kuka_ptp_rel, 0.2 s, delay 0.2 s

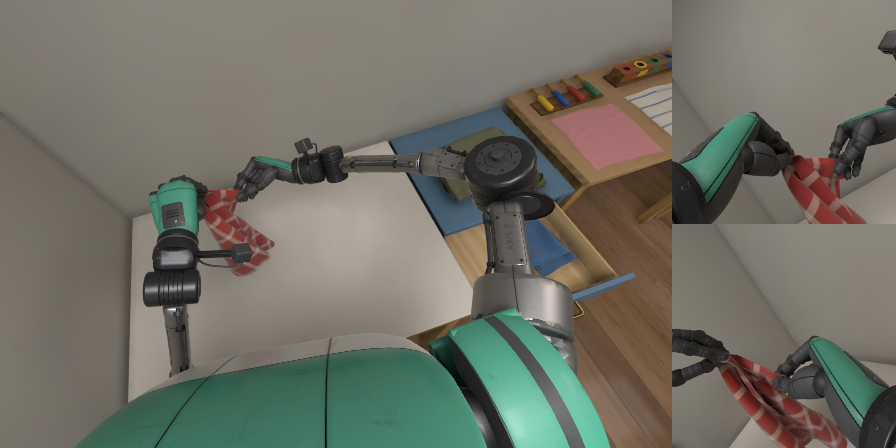R joints 96 34 -115 84 29 27 135, 528 63 1159, -34 89 -30, 92 38 10, 0, tips 15 43 125, 22 51 126, 8 51 126, -13 47 122, -28 49 109. L joints 16 13 -19 140 -9 -69 21, 488 116 1241, 73 -6 -68, -67 6 -74, 0, tips 13 -41 125, 21 -48 125, 2 -49 126, -13 -46 122, -28 -49 109. Torso joints 382. Base. Camera 45 -62 1714, 51 -8 -86, -30 -95 -9

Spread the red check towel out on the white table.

R: PTP_REL {A1 0.01, A2 0.09, A3 0.01, A4 0.09, A5 0.00, A6 0.00, A7 -0.03}
R: GRIP(0.4)
L: PTP_REL {A1 -0.10, A2 -0.08, A3 -0.21, A4 0.04, A5 -0.57, A6 0.12, A7 0.13}
